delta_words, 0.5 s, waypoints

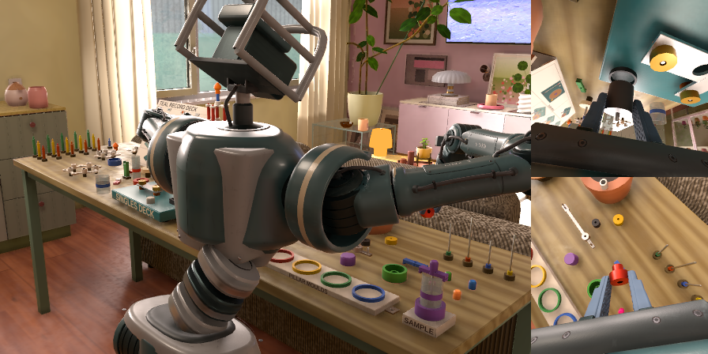R 383 397 1194, -14 87 48, 96 0 28, 27. L -350 464 1848, -46 79 41, -67 0 -75, 39. Base. Camera 562, 0 26 96, 100 0 0

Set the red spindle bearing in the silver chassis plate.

R right 0 close 8 L right 1 down 11 tipaway 0 close 10 B500500500
